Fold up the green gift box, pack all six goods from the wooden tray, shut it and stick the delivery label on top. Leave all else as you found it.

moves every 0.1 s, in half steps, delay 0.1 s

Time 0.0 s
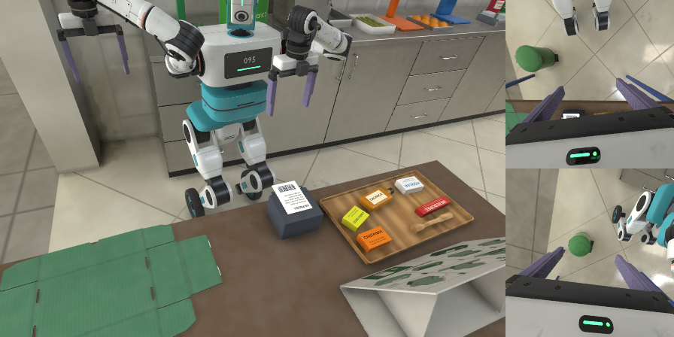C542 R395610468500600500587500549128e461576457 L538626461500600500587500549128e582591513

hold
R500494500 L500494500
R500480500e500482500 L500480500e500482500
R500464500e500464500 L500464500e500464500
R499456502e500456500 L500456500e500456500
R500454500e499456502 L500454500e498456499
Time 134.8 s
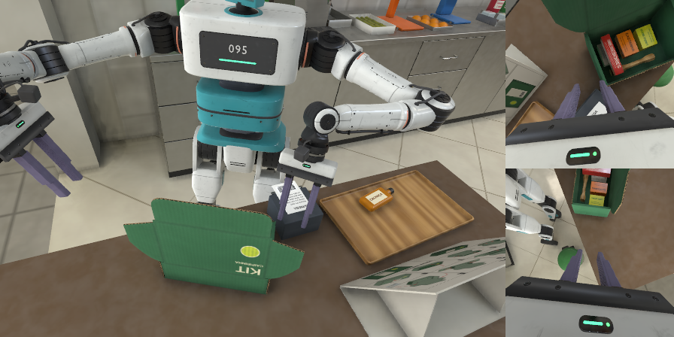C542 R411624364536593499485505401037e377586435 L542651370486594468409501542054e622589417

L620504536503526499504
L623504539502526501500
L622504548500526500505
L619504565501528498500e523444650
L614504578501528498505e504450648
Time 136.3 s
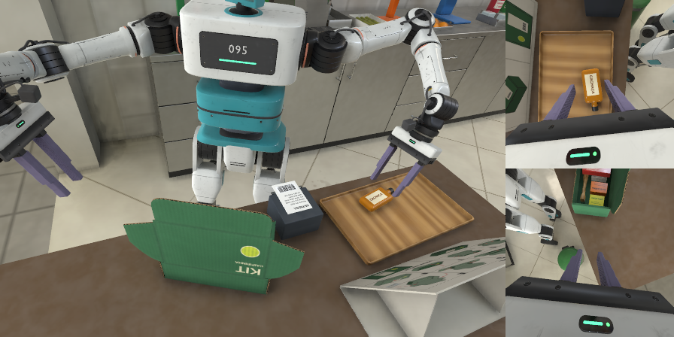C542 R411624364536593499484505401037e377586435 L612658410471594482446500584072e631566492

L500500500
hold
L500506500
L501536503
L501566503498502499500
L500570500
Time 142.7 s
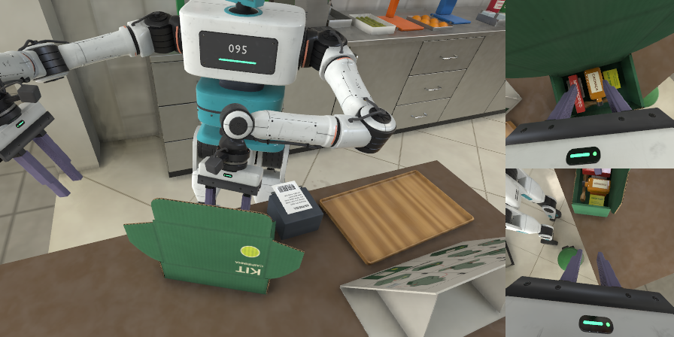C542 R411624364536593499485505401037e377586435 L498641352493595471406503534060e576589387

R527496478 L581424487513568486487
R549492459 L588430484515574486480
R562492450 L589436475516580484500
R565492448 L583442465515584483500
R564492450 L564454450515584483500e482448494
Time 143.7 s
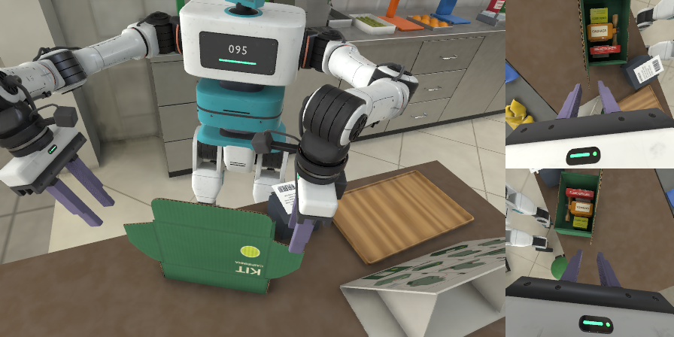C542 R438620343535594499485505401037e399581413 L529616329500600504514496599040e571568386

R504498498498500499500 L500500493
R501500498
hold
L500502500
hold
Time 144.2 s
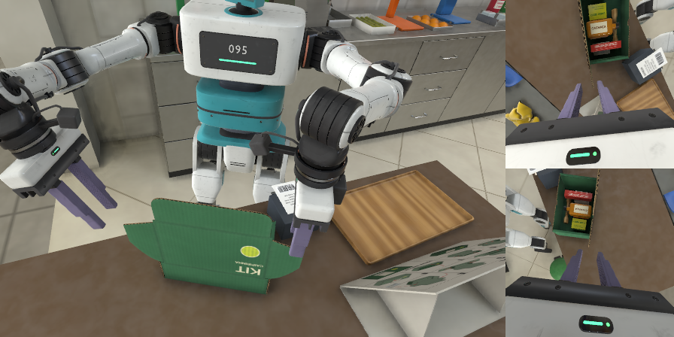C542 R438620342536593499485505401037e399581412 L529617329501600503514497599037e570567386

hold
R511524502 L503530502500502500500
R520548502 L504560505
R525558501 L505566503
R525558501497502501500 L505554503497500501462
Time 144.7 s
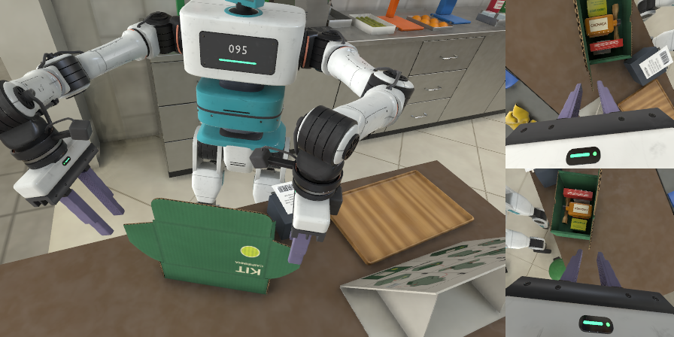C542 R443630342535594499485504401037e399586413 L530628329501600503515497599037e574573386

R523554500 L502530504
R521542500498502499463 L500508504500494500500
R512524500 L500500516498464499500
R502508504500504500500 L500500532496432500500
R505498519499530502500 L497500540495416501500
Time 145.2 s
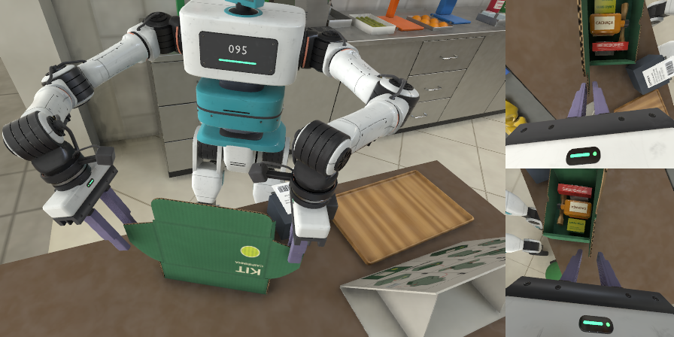C542 R446638343535593497482503402037e398591414 L530631333501600500488500599002e580576387

R512498535496558502500 L493502540494410503500
R519500543494574499500 L484504539491410504500
R527502546494582499500e459524543 L481506537487412506500
R535504544493584496500e482530527 L479510536482414510500
R541508540492586493500e503526506 L475512534478418515500
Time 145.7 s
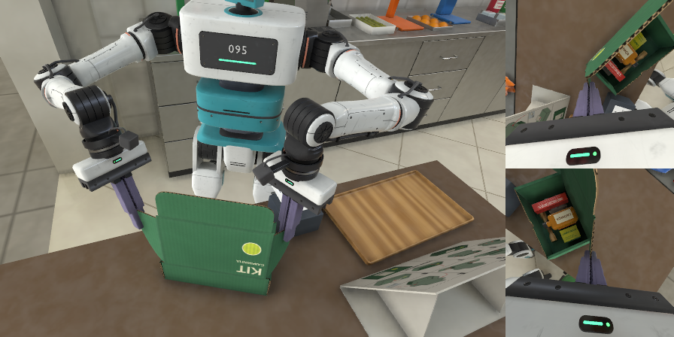C542 R451638353522592467424495436003e386598426 L526632344499600490418505557002e589578390

R544510535489586491500e523526488 L476516533477424516500
R549514531484586488500e546536473 L480520530474438517500
R549518527479582488500 L486526529469452517500
R544520519474570485500e561530466 L495532529467472513500
R533522515469554486500e541508473 L502536529465492508500
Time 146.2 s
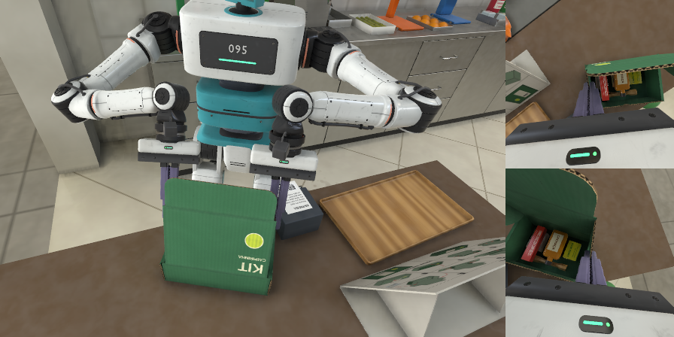C542 R464643361493580441400498509003e398607420 L521636353495592461400498508002e598583394

R517526515467528492500e516490484 L505538526467504501500
R505526515468506500500e499484495 L506534522475506499500
R502522513473498503500e498464487 L503524511489504498500
R506518510479496504500e514422464 L502512504
R501514505483494506500e528402456
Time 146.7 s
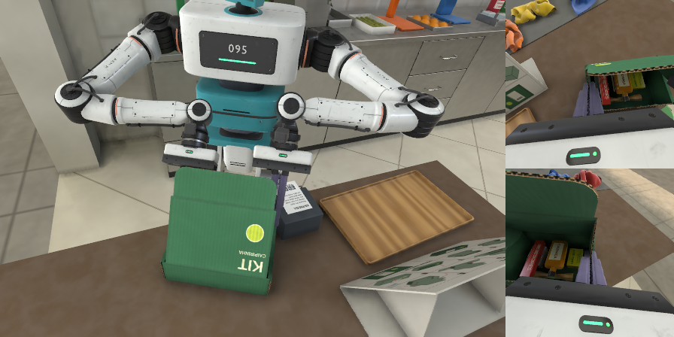C542 R466649365487560421402504519003e401597414 L522641357492581442401499511002e603588398

R498512503489496503500e520438474
hold
R499506502
hold
L501500498502500501522
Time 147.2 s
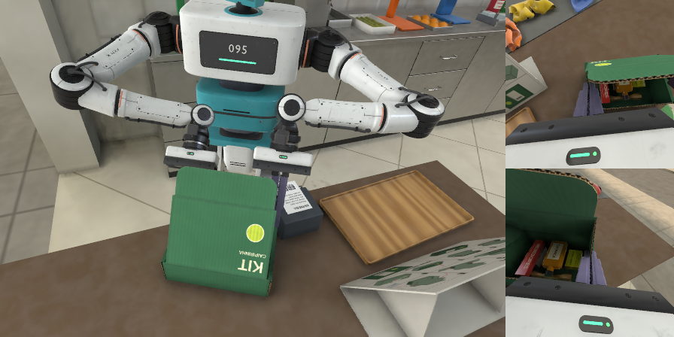C542 R466650365487556418402503517003e404589411 L522642357492582443401499512002e603588398

hold
hold
hold
L499500502
hold
L500490507499504497500
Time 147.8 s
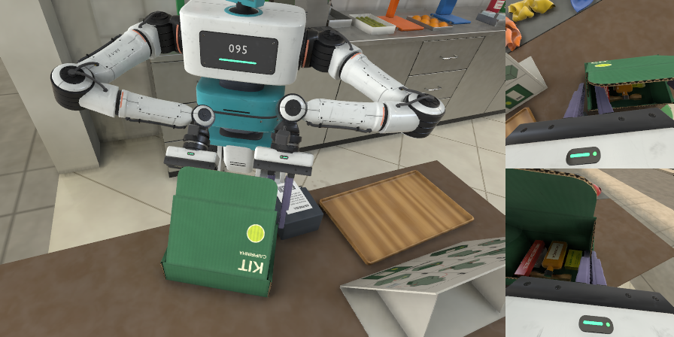C542 R466650365487556418402503517003e404589411 L522642357492582444401498512024e603588398

L503456530500514488500
L505428547500532479500
L502428548500556465500
L502436540499574453500
L499438537500580449500
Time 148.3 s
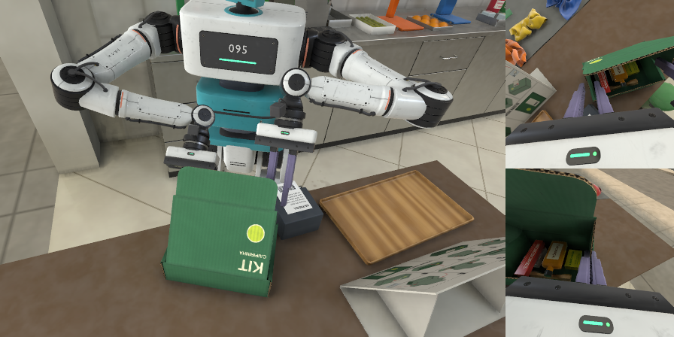C542 R466650365487556418402503517003e404589411 L523627366491583445412518543024e604577398

L500438535501580450503
L496438530503580451500
L486438513507578453513
L464442474516568461500
L446450438525556468527
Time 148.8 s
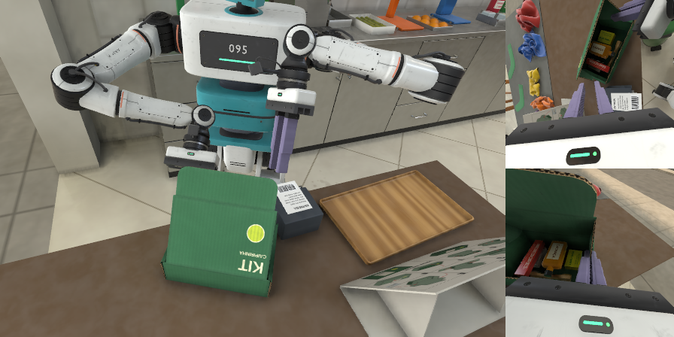C542 R466650365487555418402502517003e404589411 L521610373492589455480543588029e598563396

L438468424530544476500
L440490424528532484511
L449522433521516492500
L462548450515504495516
L481548482508500498500
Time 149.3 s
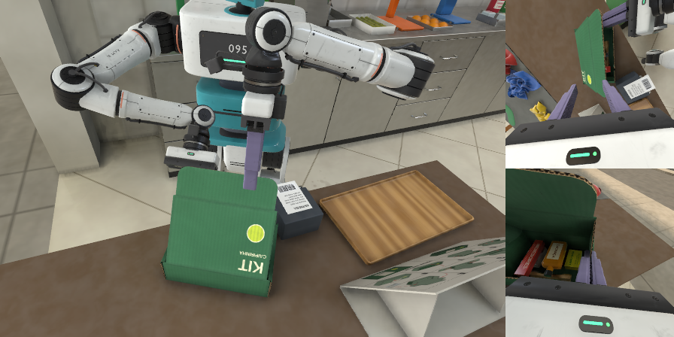C542 R466650365487555418402502517003e404589411 L505607354498598482514519597072e574562387

L498538508503500499500
L506540522504500500500
L505550524510500499500
L504560516515498497500
L504568509518498497500
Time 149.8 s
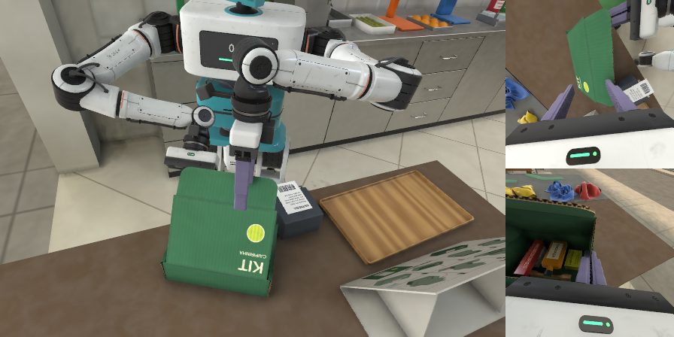C542 R466650365487555417402502517003e404590411 L504618358499600491515509598078e575568386

L502570508520500498500
L501568505523500497500
L501562494525500496500
L500554484524500495500
L500536488514500496500
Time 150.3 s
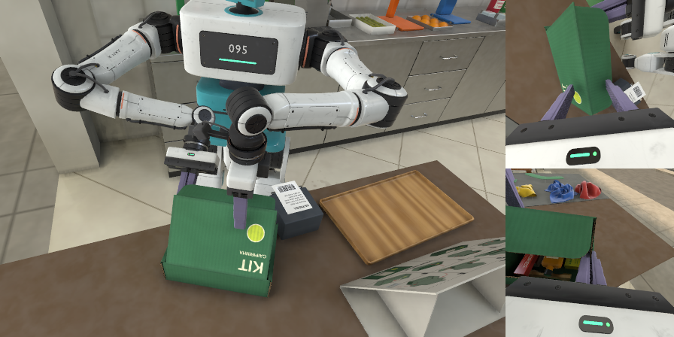C542 R466650365487555418402502517003e404590411 L505634358502599515515485598078e567577385

L501516494
hold
hold
R500502500501500498515
R500502500501500498512
hold
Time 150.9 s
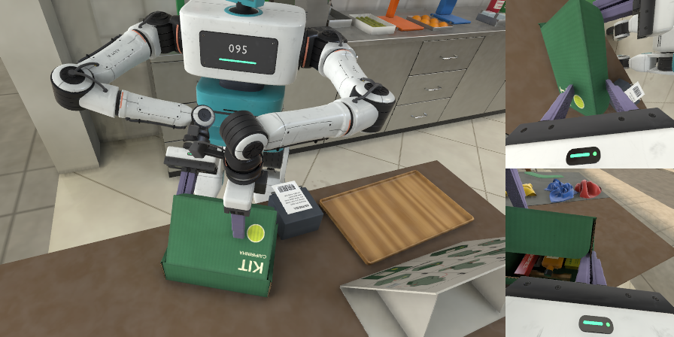C542 R466650365487556418402503517003e404589411 L504637358503598519515481597079e566578385

hold
hold
hold
R501502503
R504506521507500500500e508486493
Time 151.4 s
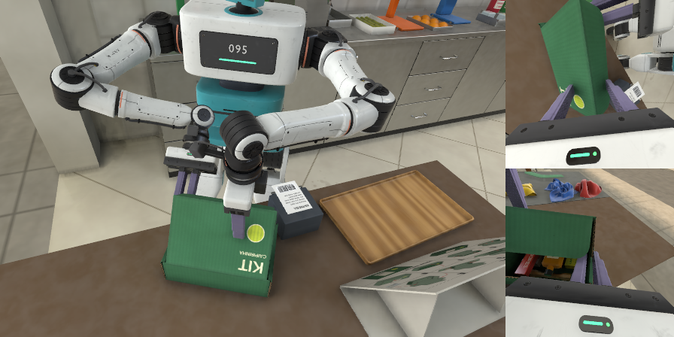C542 R466651365487557418402503517015e404590411 L504637358503598519515481597079e566578385

R502510536512500500500e505476491
R483506529510500499500e485480505
R461504519513500498500e455476522
R443500511520500498500e430466540
R447496511528500491500
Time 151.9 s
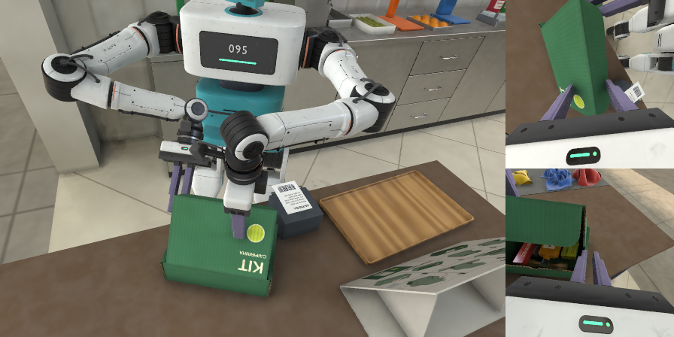C542 R459652372489567427402502518015e396583415 L504637358503598519515481597079e566578385

R502500517538498467500
R559502525545496443504e446484549
R584500531548496433500e456494544
R592496533548496431507e462512541 L502508497496498500492
R599496541543496426500e472530537 L506524497484500500500
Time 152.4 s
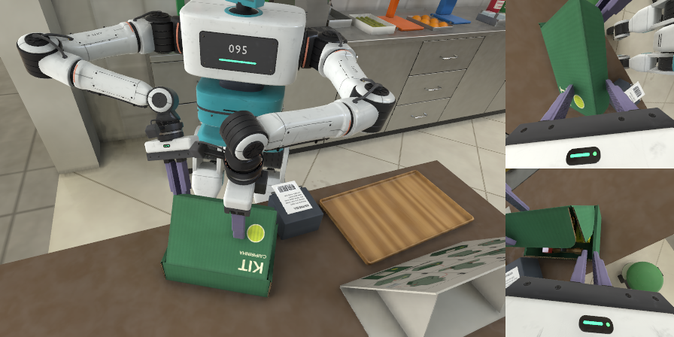C542 R472652380531586459412542523015e381580428 L504637358503598518515482597078e566578385

R605496550535494423509e474546536 L510538499470502503500
R606496557523494425500e483562534 L510540506458500505500e568504510
R601500561512494428500e487572534 L511538513455500506500
R595506567502496434500e499588534 L505534512465500505500
R590508571494496439504 L502532508476500502500
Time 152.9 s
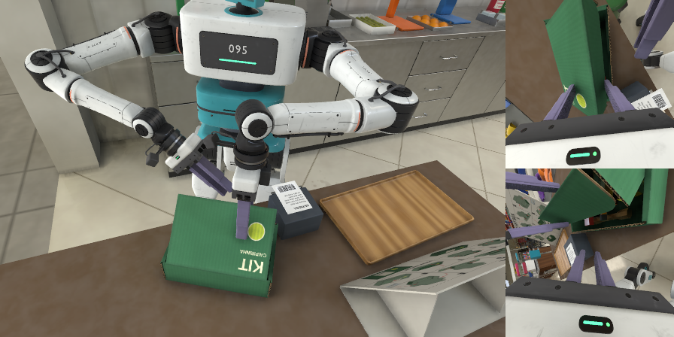C542 R500651394582552475456584530024e377597438 L506645360498598482515518597071e581579387

R590508576490496441500 L502524504486500501500
R582512569492498447500 L501516503493500500500
R566520546493498464500 L502510501497500501500
R548526521497498482500
R528520507500500493500
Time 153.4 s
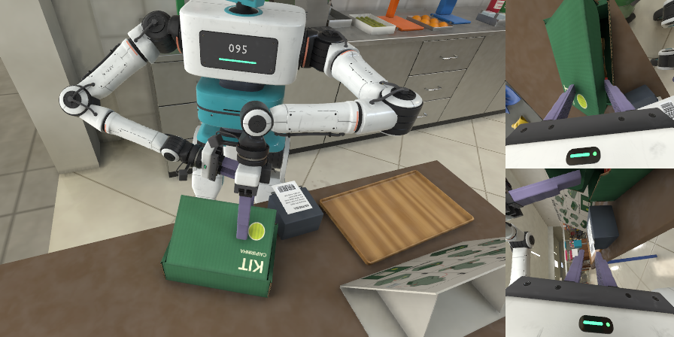C542 R520655408596514475491597523028e386621444 L506648360496597474515526595072e583580388

R512510503
R503504502500500500500
hold
R500500500
hold
L500508500500500500500
L502514501496500500500
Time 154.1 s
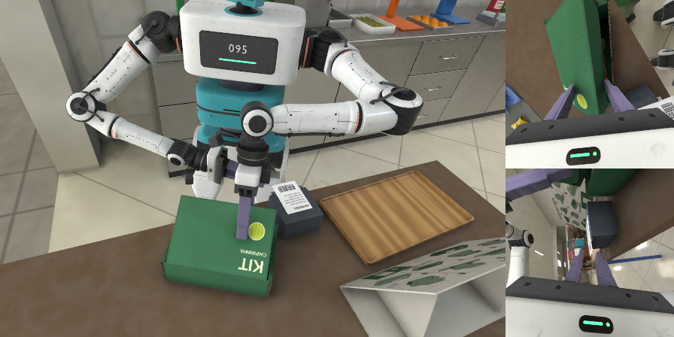C542 R521656409596513475493597523028e388623444 L506648360496596474515526595072e583581388

R505502499 L502522504492500502500
R527504493 L502522508
R549508487 L502520513505498499504
R552508486 L504520516522498494500
R541506489500500500473 L506520522536500493507
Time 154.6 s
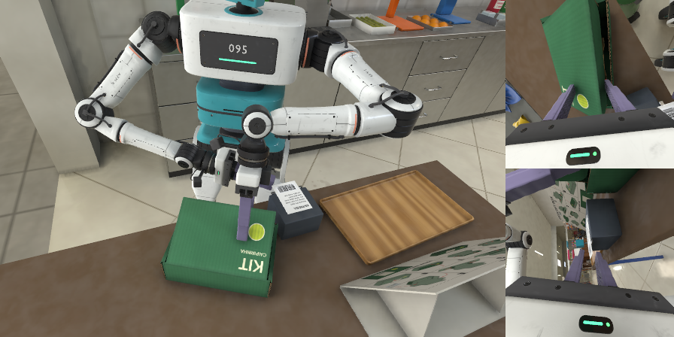C542 R530657406596513475493597523028e395630443 L506652362497597475515525596073e583582388

R522504494 L505520519541500494500
R506502497 L504522514538500494500
L502522513535500495500
L501522510528500496500
L503516506515500497500
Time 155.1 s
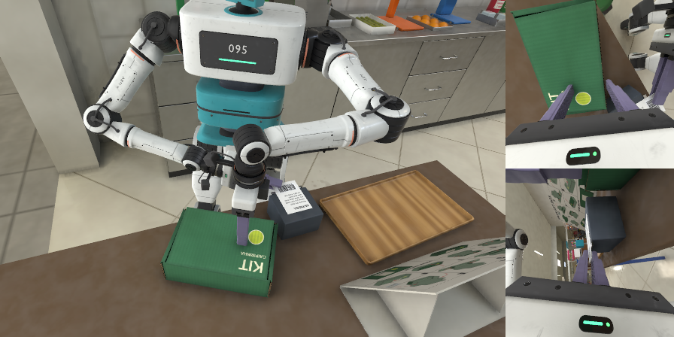C542 R533657405596513475493597523000e397632442 L507656365501600507516493598080e576585386

R499500502 L501504503506498501490
R495476501497500501500 L501480491501494505500
R491448504492500498500 L498460476497490512464
R489436503490500497500 L491460456494484522500
R492440502491500495500 L490476441493480531460
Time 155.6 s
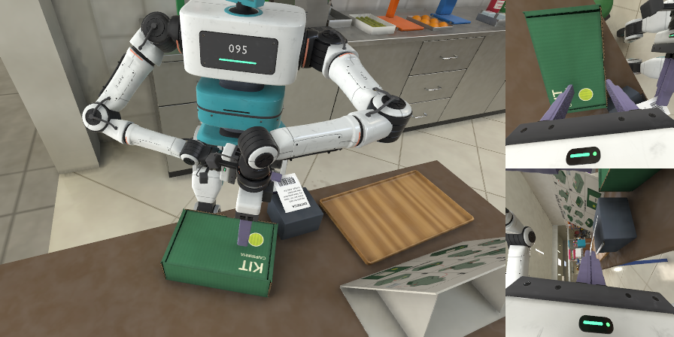C542 R531648406596511475494598518000e395632446 L506650360491599507509494599061e580584387

R496462500493500496500 L492482435491478534460
R500484500 L489482436491478534460
L489482443493480531500
L492486454495484525500
L496492475495490513500
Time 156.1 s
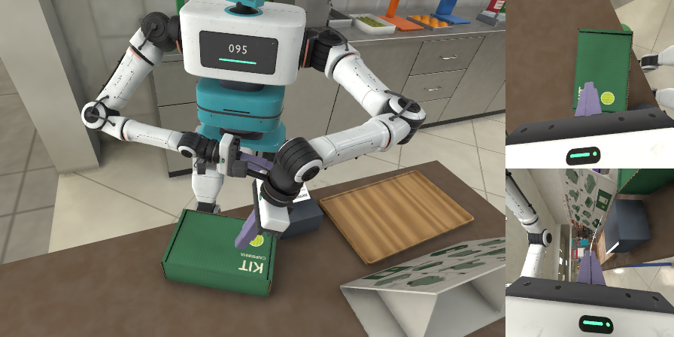C542 R531643406596508475495599515000e394632447 L503646344462592497491499600000e589588391

L498498492
hold
hold
R473496475500510500500
R441492450500520500500
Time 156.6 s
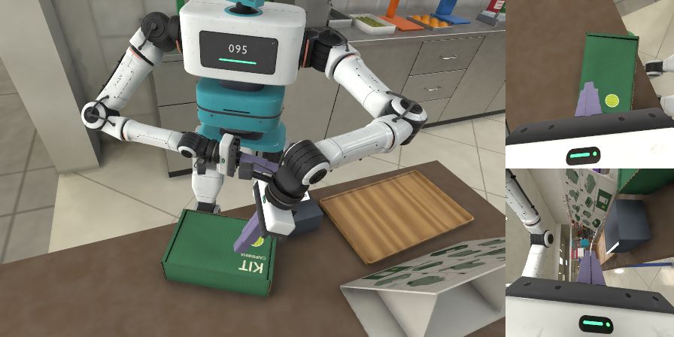C542 R528642404595508472496599515000e393633449 L503646343460592495489501599000e590589391

R423492434500524500500e463488539
R415492423500526500500
R411494418500528500500
R410498420498530499500
R410504420498530499500
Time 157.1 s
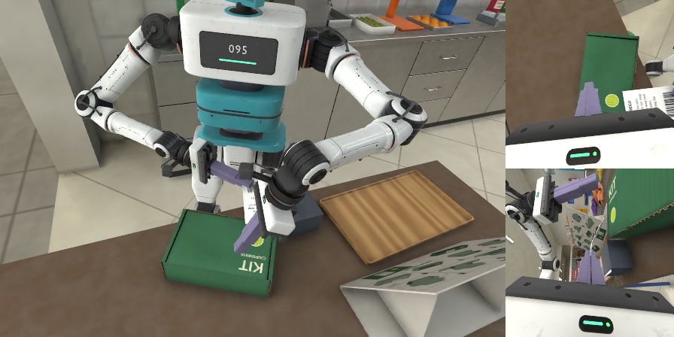C542 R502640381584508446500599515000e385630460 L503645343460592495489501599000e590589391

R412512421497528501500
R422530431498526499500
R436546447501522498500 L496500500
R463552472504512500500 L468506502
R487548490504506500500 L440512507
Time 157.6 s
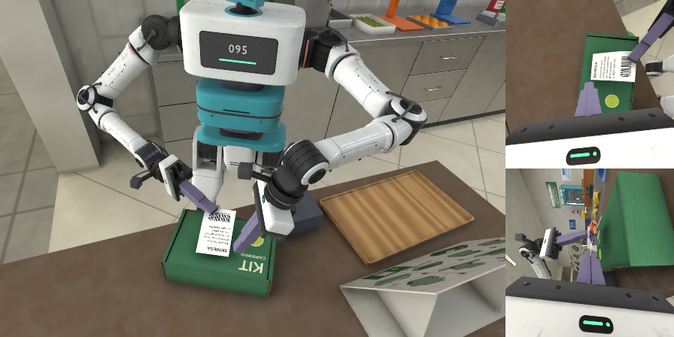C542 R486649368574509433503599516000e384630465 L500646343460592495489501599000e588589390

R497530498503502499500 L430526508500498500500
L439536506
L461546503
L483550502
R502500501 L495532501
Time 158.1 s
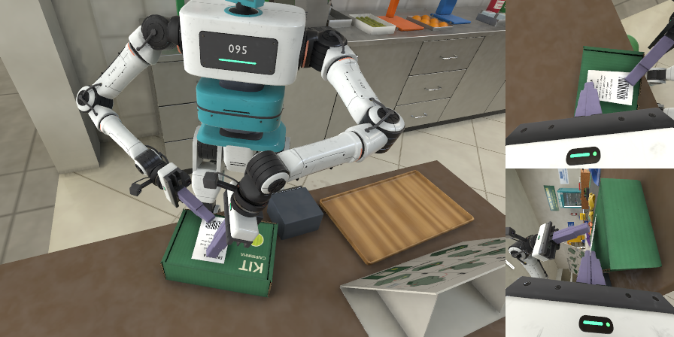C542 R486653367573509432503599517000e384630464 L487656345461592495488500599000e577594388

L500510500
hold
hold
R501498503500500500514
hold
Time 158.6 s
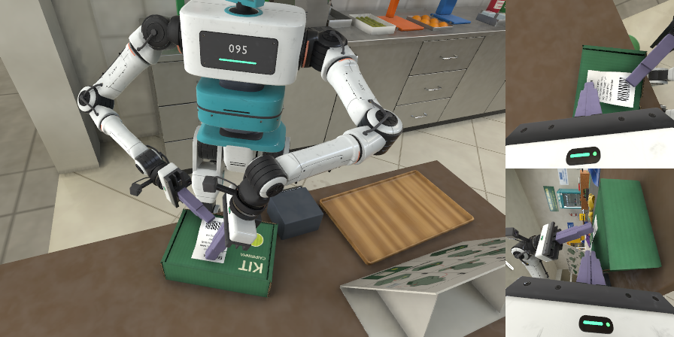C542 R486653367572510432503598517000e385631465 L487657345460591495488501599000e577594388

hold
hold
hold
R502500501
R499500506
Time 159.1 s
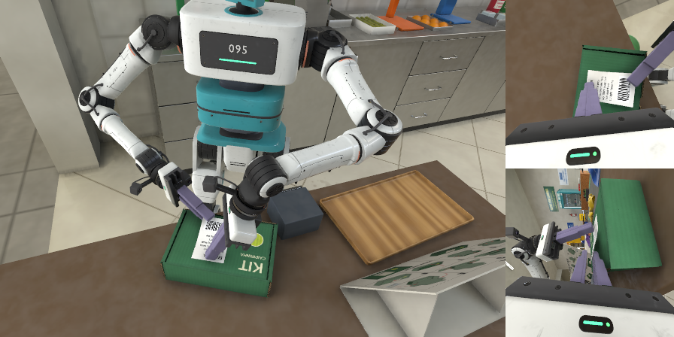C542 R486653368572509432503598517014e385631466 L487657345460592494488501599000e577594388

R480494530
R459486555e458462547 L503506499
R432476548e440428539 L502492501
R408464530501498498503e431394520 L503480506
R399458522e434376514 L504478525
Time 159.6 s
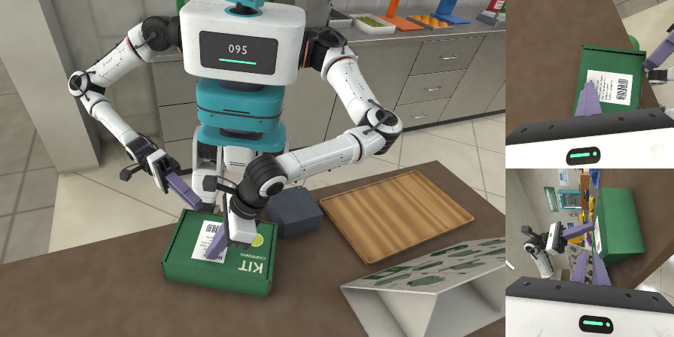C542 R471648378573510432503598517014e372616474 L487655345460592495488501599000e578593388

R397458521500500500521 L507494543
R396460520 L504516533
R398462519498500499516 L502530513
R410468515 L500522504
R431476511 L501506503
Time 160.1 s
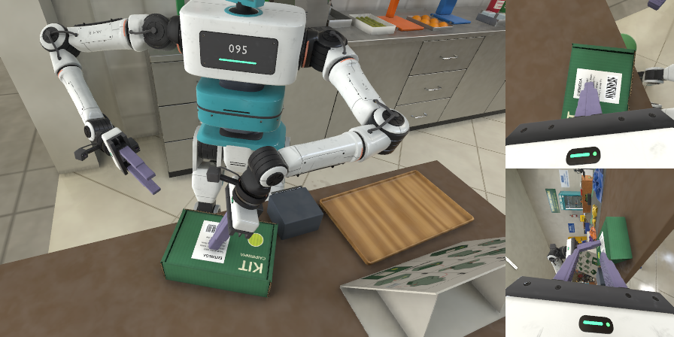C542 R444637384572510432503598517052e363587483 L488657352460592494488501599000e582594389

R463486504 L501492503
R488496500 L502478508
L504478525
L505494542
L505516531e513504505
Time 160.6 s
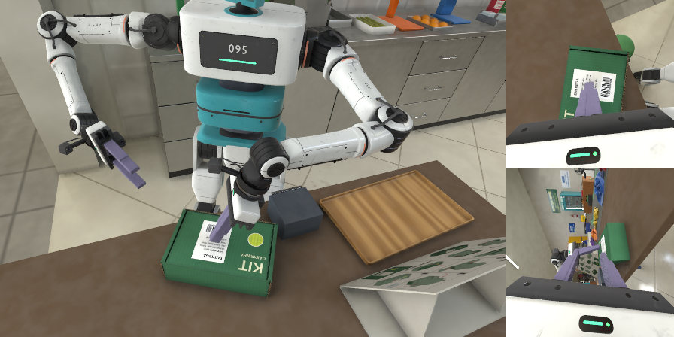C542 R439635385573509432503599517052e363583484 L489654358460592494488501599000e585593390

L502530513e505508503
L501524503e503504502
L500506500
L501490503
L500476507
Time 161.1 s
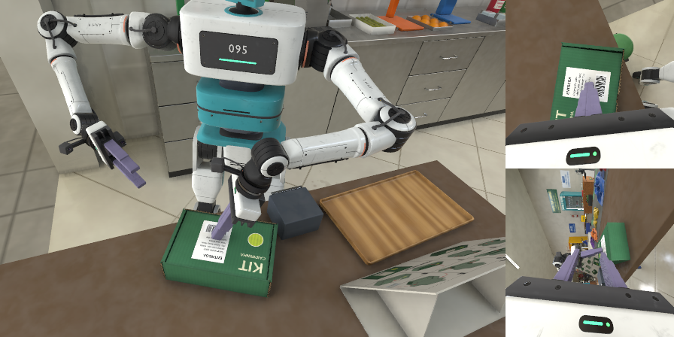C542 R439635385573509432503599517052e363583484 L489656359460592495488501599000e586593390

L502478524
L505494542
L504516533
L502532513
L501524503
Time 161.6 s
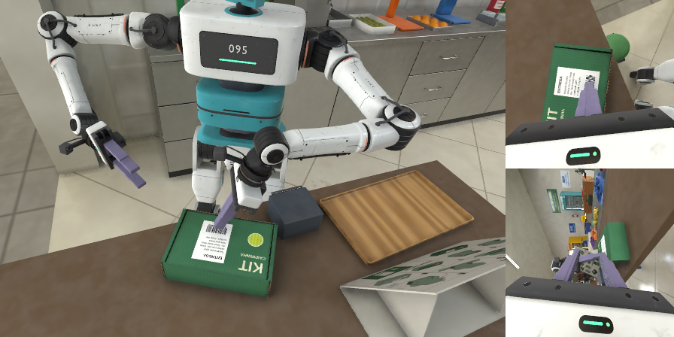C542 R439635385573509432503599517052e363583484 L490657366460592494488501599000e588594391

L500508500
hold
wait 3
R498502499
hold
hold
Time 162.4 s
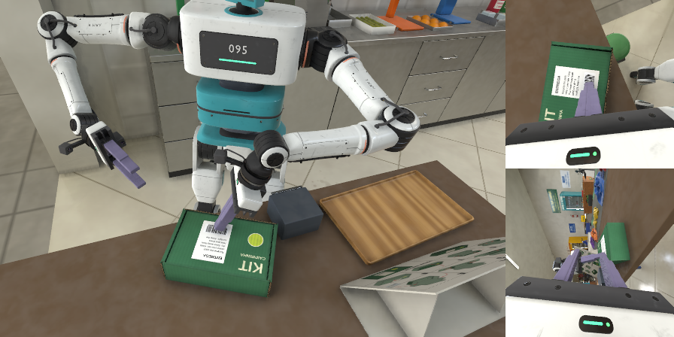C542 R439635385573509432503599517052e363584484 L490657366460592494488501599000e588594392

hold
L505478499502500501514
L515450495502500501523
L538440487500500500500
L559448481500500500540
L571452477500500500531
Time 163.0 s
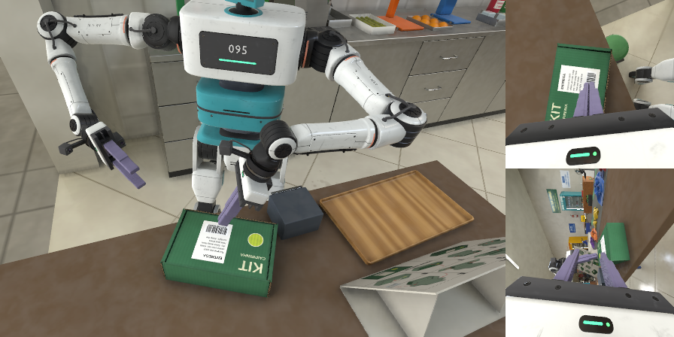C542 R439636385573509432503599517052e363584484 L496647364460591495488501599023e595589394

L576456477501500498530
L574456476
L572458475500500500514
L563464479
L549472484
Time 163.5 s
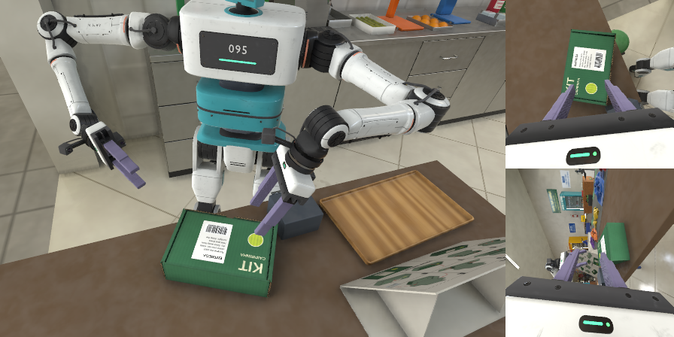C542 R439635385573509432503599517052e363584484 L518634357460591494488501599077e607584401

L526484492
hold
hold
L500502500
hold
